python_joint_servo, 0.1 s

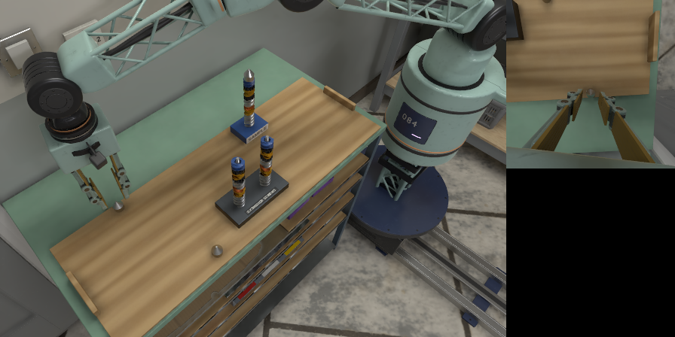R joints 18 63 45 0 72 -97, 1034 -331 77, -1 0 -100, 98 -20 -1, 42. Torso joints 86. Camera 1145 269 858, -42 -43 -80, -72 69 0
arm.servo_j([0.320, 1.099, 0.789, 0.002, 1.262, -1.688])
arm.gripper.move(0.042)
torso.move(0.086)

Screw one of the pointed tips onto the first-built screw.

arm.servo_j([0.318, 1.097, 0.809, -0.003, 1.237, -1.746])
